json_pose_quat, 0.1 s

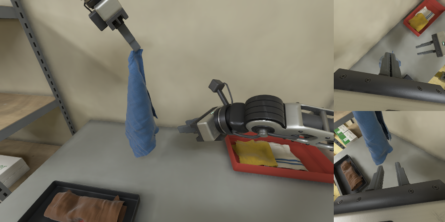R 466 -101 246, 62 54 -57, 65 -76 0, 29. L 574 37 460, 31 -49 -82, -93 -34 -15, 2. Base. Head -6 32. Camera 129 -9 512, 85 -8 -52, -10 -100 0
{"right": {"position": [0.466, -0.101, 0.246], "rotation": [0.161, -0.830, -0.309, -0.435], "gripper": 0.029}, "left": {"position": [0.574, 0.037, 0.460], "rotation": [0.109, 0.767, -0.565, 0.284], "gripper": 0.002}, "base": [0.000, 0.000, 0.000], "head": [-0.100, 0.552]}

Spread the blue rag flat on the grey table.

{"right": {"position": [0.484, -0.085, 0.244], "rotation": [0.148, -0.837, -0.280, -0.446]}, "left": {"gripper": 0.000}}
